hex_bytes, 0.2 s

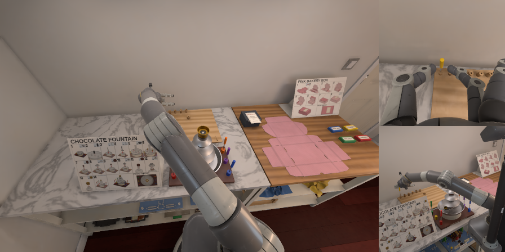R -247 609 860, -9 63 77, 99 1 11, 26, tips 0 -26 175, 30 124 157, 0 24 178, -30 125 157. Base. Camera 782, 0 71 70, 100 0 0

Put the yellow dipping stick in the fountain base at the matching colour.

7FC8048D77E9801812D38800800800800800800800800800800800800800800800
